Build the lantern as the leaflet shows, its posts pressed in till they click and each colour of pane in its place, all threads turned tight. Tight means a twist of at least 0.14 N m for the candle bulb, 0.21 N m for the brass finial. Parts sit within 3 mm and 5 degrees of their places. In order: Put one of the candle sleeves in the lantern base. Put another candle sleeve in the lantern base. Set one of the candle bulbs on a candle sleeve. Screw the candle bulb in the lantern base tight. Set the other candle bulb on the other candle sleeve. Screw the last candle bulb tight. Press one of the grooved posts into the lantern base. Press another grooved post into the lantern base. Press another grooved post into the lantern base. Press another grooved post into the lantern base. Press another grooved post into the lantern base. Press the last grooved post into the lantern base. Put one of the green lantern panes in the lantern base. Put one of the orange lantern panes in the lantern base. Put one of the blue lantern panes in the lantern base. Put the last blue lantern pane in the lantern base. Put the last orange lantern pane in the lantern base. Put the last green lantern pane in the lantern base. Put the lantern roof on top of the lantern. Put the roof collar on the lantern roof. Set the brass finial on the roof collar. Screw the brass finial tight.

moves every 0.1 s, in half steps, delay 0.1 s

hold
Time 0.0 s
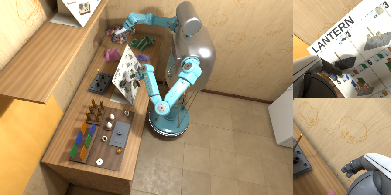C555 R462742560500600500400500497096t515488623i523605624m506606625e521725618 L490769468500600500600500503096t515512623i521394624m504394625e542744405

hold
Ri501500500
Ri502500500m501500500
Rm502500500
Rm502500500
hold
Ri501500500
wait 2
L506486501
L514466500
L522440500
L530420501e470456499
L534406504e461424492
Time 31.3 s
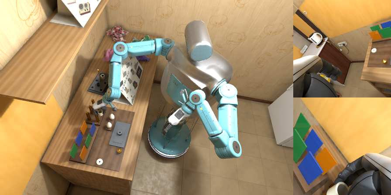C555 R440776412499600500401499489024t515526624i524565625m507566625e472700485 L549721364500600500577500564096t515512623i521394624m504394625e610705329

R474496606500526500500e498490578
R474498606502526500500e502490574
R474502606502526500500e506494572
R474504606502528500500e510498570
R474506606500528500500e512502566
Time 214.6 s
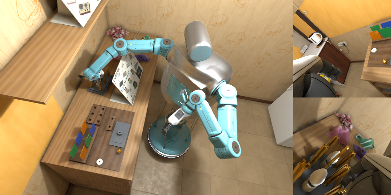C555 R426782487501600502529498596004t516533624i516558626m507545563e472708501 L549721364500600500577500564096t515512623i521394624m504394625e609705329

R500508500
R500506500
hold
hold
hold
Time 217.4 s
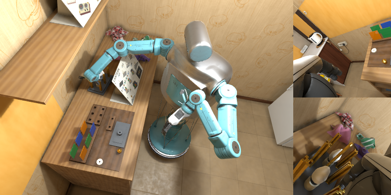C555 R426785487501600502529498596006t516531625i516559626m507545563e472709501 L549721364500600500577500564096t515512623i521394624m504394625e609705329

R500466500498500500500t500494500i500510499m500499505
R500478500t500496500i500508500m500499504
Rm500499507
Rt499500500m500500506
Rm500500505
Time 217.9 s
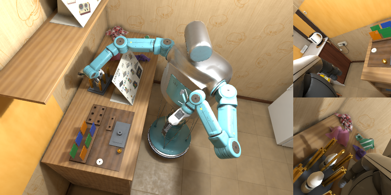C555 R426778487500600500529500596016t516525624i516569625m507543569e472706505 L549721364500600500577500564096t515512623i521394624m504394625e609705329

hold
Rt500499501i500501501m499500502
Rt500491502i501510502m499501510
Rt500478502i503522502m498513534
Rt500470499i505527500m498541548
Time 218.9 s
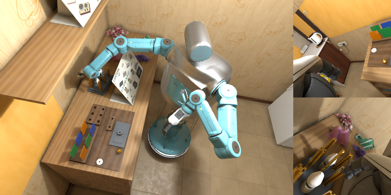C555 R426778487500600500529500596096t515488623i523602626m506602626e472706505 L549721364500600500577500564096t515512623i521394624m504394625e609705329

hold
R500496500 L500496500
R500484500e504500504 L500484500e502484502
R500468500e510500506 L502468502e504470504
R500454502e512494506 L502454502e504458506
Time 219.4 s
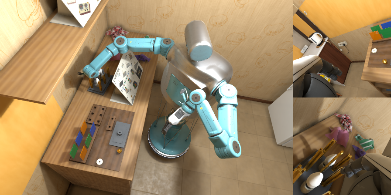C555 R426775487500600500529500596096t515488623i523601626m506606625e472706505 L549719364500600500577500564096t515512623i521394624m504394625e609704329

R502448500e512490506 L502448502e500458506
R500454498e510488502 L500454500e500462506
R498464498e510486498 L498464498e502468506
R500468500e508484496 L498468498e504470504
R502466500e510484498 L500464500e504468504
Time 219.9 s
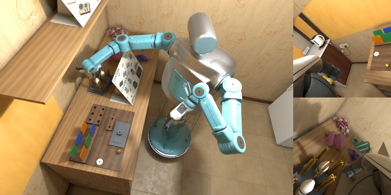C555 R426764487500600500529500596096t515488623i523601626m506606625e474703506 L549707364500600500577500564096t515512623i521394624m504394625e610694330

R500466500e510486496 L500464500e504466504
R500468500e510484494 L500466500e504470504
R500478500e508478490 L500478500e508474504
hold
R500500500
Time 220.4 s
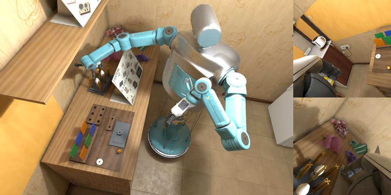C555 R426756487500600500529500596096t515488623i523601626m506606625e477698504 L549699364500600500577500564096t515512623i521394624m504394625e611686331

hold
hold
hold
L500498500
B503502508
B510508523
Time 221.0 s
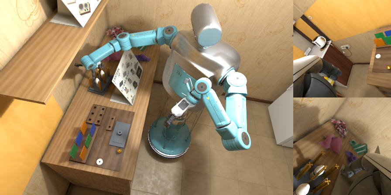C555 R426756487500600500529500596096t515488623i523601626m506606625e477698504 L549700364500600500577500564096t515512623i521394624m504394625e611685331

B518514540
B523519553
B526522560
B525522560
L502500502 B522518552
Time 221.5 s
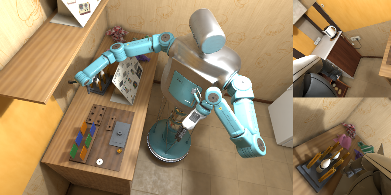C555 R421756448500600500514500599096t515488623i523601626m506606625e469698472 L562700345500600500566500575096t515512623i521394624m504394625e628685323

B516513538
B508507520
B505502511
B510502518
B519505536
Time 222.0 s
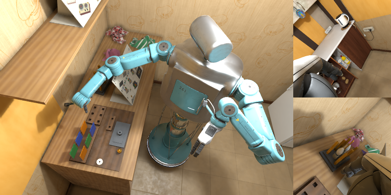C555 R422756417500600500502500600096t515488623i523601626m506606625e466698447 L575700332500600500556500583096t515512623i521394624m504394625e643685319

B528508551
B533510560
B533510560
B528509553
B521506540
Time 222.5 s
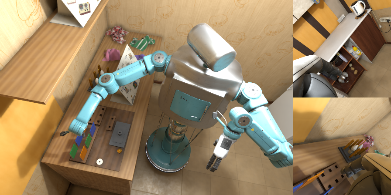C555 R424756371500600500483500599096t515488623i523601626m506606625e462698409 L589700316500600500540500592096t515512623i521394624m504394625e660685316

B512503522
hold
hold
hold
hold
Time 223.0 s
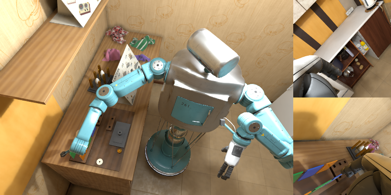C555 R427756353500600500476500597096t515488623i523601626m506606625e462698393 L597700311500600500533500594096t515512623i521394624m504394625e667685315

hold
hold
hold
hold
hold
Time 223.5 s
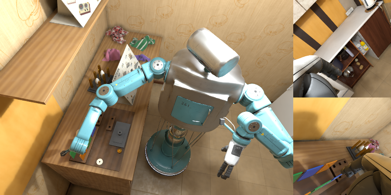C555 R428756353500600500476500597096t515488623i523601626m506606625e462698393 L597700311500600500533500594096t515512623i521394624m504394625e667685316

hold
E492501
E470504
E437507
E404510
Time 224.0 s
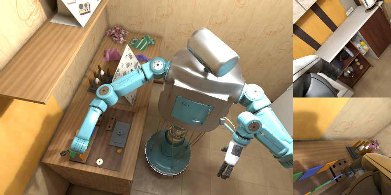C555 R428756353500600500476500597096t515488623i523601626m506606625e462698393 L597700311500600500533500594096t515512623i521394624m504394625e667685316

E382512
E375512
E386511
E412509
E447506
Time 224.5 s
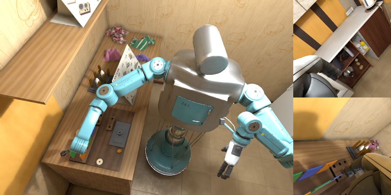C555 R428756353500600500476500597096t515488623i523601626m506606625e462698393 L597700311500600500533500594096t515512623i521394624m504394625e667685316

hold
hold
hold
hold
hold
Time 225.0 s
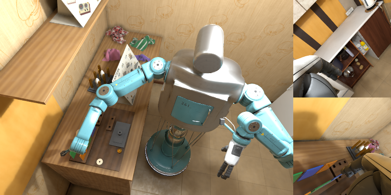C555 R428756353500600500476500597096t515488623i523601626m506606625e462698393 L597700311500600500533500594096t515512623i521394624m504394625e667685316

hold
R496512518t500508502i501500500m500497500
R491522534500498500500t500513502i501494500m500491500
R489524536500486500500t500515501i501491500m500488500
R491520529500476500500t500511500m500488500
R496516522500470500500t500509499i500492499m500488500
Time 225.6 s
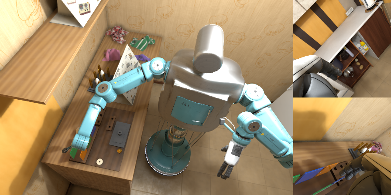C555 R426760359500600500469500595078t515502625i524593626m506596625e460699399 L597700311500600500533500594096t515512623i521394624m504394625e667685316

R496512518500466500500t500511500i500491500m500488500
R496510516500464500500t500512500i500490500m500488500
R495512518500466500500t500511500i500489500m500488500
R495512518500466500500t500509500i500489500m500488500
R494512516500466500500t500509500i500488500m500488500
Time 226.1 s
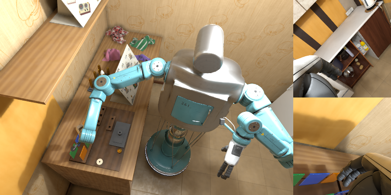C555 R425763363500600500445500583048t515516625i524580626m506579625e457699410 L597700311500600500533500594096t515512623i521394624m504394625e667685316

R496510516500466500500t500509500i500488500m500489500
R496512516500466500500t500505500i500493500m500495500
R496514516500466500500t500504500i500495500m500497500
R496516516500466500500t500502499i500497499m500498499
R497518513499466498500t501507498i499495498m500495498
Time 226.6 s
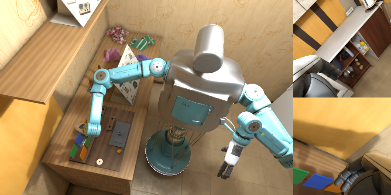C555 R424767367500600500420500560023t515527625i524565626m506565626e455697420 L597700311500600500533500594096t515512623i521394624m504394625e667685316

R497522511500466500500t500502500i500500499m500499500
R496526509500466500500i500501501
R498532509500466500500i500502501
R498536507500468500500
R500540506500470500500
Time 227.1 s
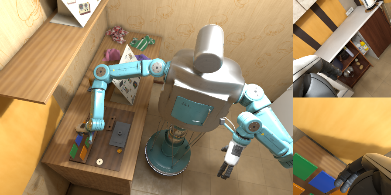C555 R423774370500600501406500533019t515530624i524564626m506564625e454695427 L597700311500600500533500594096t515512623i521394624m504394625e667685316

R499542504498478501500
R499540502498486501500
R500526500
R500510500500498500500
hold
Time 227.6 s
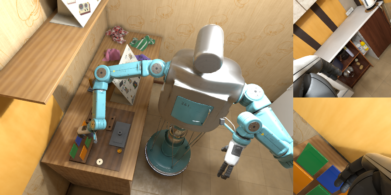C555 R423782371500600500402500519019t515529624i523564625m506564625e454697429 L597700311500600500533500594096t515512623i521394624m504394625e667685316

hold
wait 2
Re502504506
Re505516509
Re508524512
Re510526514
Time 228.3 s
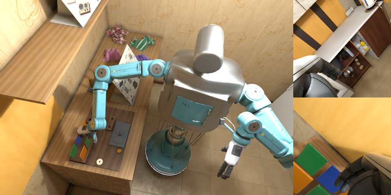C555 R423782371500600500402499519019t515529624i523564625m506564625e455698430 L597700311500600500533500594096t515512623i521394624m504394625e667685316

Re510526514
Re512528513
R499500498e514530513
Re516532512
Re518536512
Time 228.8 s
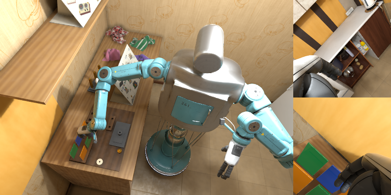C555 R423782371500600500402500519019t515529624i523564625m506564625e458705433 L597699311500600500533500594096t515512623i521394624m504394625e667685316

R500500500500500500500e520540513
Re524544512
Re527546509
Re531548506
Re526536503
